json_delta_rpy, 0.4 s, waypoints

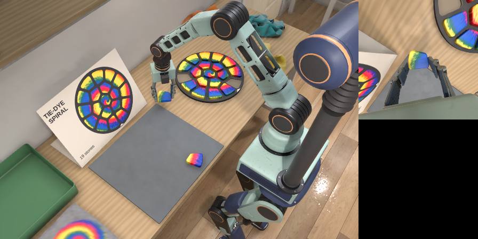R 563 16 79, 0 0 -100, -61 -79 0, 64. Base. Camera -95 760 1224, 36 -47 -80, -79 -61 0

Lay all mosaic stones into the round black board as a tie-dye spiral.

{"arm": {"position": {"x": 18.3, "y": -141.6, "z": -2.7}, "rotation": {"roll": -0.6, "pitch": 0.0, "yaw": 10.4}, "grip": 0.44}, "base": {"forward": -0.2, "left": 0.0, "turn_left": 0.0}}
